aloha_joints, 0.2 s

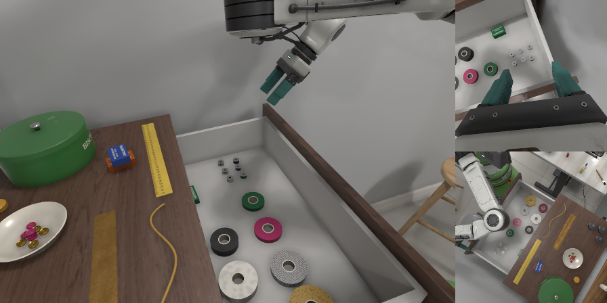R joints -21 88 102 118 -52 -109 49, 745 -129 224, 54 38 -75, 58 -82 0, 71. Torso joints 437. Camera 495 547 551, 42 -69 -59, -88 -47 -7
[-0.365, 1.532, 1.783, 2.063, -0.907, -1.901, 0.856, 0.75, 0.437]

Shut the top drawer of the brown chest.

[-0.241, 1.487, 1.769, 2.049, -0.912, -1.952, 0.809, 0.75, 0.437]
